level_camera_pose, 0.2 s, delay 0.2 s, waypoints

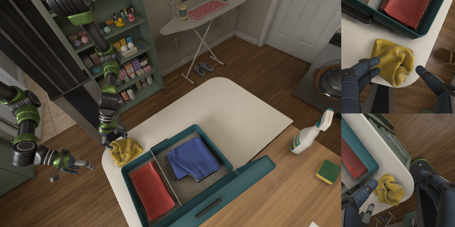R -513 712 233, 22 98 -1, -98 22 -1, 79, tips 0 -49 146, 12 48 147, -12 48 147. L -383 737 378, 9 97 -23, -62 -13 -77, 69, tips 0 44 145, 12 -43 147, -12 -43 147. Base. Camera 895, -11 81 58, 99 13 0
R372678308522598499402522499079t500500500i500500500m500500500 L404684344509597477438487423069t500500500i500500500m500500500 B500500500

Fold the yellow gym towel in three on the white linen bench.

R372678309522598499402522499080t500499500i500501500 L404685345509597477438487423061t500492500i500508500m500508500
